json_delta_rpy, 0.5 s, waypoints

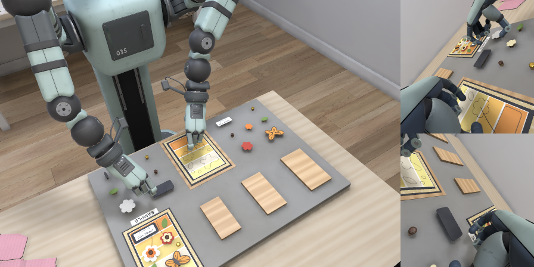R 529 -167 847, -2 11 -99, 94 35 2, 32, tips 13 9 93, 13 70 93, 5 36 63, -8 34 55. L 466 2 856, -5 -19 -98, -91 41 -3, 24, tips 13 -15 91, 13 -66 92, 5 -37 62, -9 -34 55. Base. Camera 1006 -243 1516, -61 32 -73, 51 86 -5

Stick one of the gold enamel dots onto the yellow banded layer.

{"right": {"position": {"x": 18.7, "y": -54.7, "z": -6.4}, "rotation": {"roll": -6.1, "pitch": -0.9, "yaw": 9.2}, "grip": 0.34, "thumb": {"thumb_x": 0.1, "thumb_y": 4.1, "thumb_z": -2.1}, "index": {"index_x": 0.0, "index_y": -3.3, "index_z": -2.5}, "middle": {"middle_x": -0.5, "middle_y": -0.1, "middle_z": -1.3}, "ring": {"ring_x": 0.0, "ring_y": -0.1, "ring_z": -0.8}}, "left": {"position": {"x": -20.3, "y": -69.7, "z": -5.2}, "rotation": {"roll": 6.3, "pitch": -2.4, "yaw": -21.7}, "grip": 0.22, "thumb": {"thumb_x": -0.3, "thumb_y": -1.6, "thumb_z": -0.1}, "index": {"index_x": 0.8, "index_y": 10.2, "index_z": 0.0}, "middle": {"middle_x": 0.0, "middle_y": 0.0, "middle_z": 1.0}, "ring": {"ring_x": 0.0, "ring_y": 0.0, "ring_z": 1.0}}, "base": {"forward": 0.1, "left": -0.1, "turn_left": 0.0}}
